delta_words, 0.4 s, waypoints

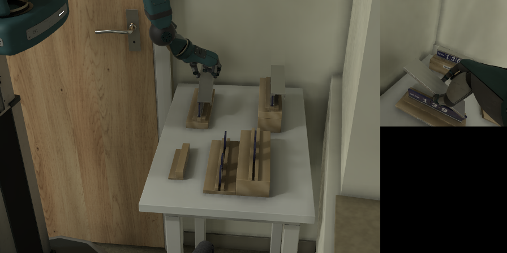R 40 753 1540, 7 90 44, 99 -1 -15, 24, tips 15 19 124, 16 71 125, 7 45 63. Camera 884, -1 52 85, 100 2 0

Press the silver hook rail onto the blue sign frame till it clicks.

R right 1 down 30 away 1 tipaway 0 close 15t503519496i502481495m500500500
